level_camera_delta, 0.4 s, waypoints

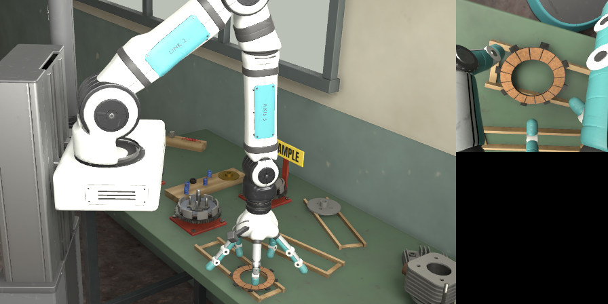R 95 852 1317, 0 100 0, 3 0 100, 112, tips 0 -64 147, 107 -35 134, 37 52 147, -37 52 147, -112 -37 129. Base. Camera 904, 1 39 92, 100 -4 0

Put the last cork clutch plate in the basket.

R500510499500470500501t500500500i503499497m500500500r500500500l500500500 B500500500
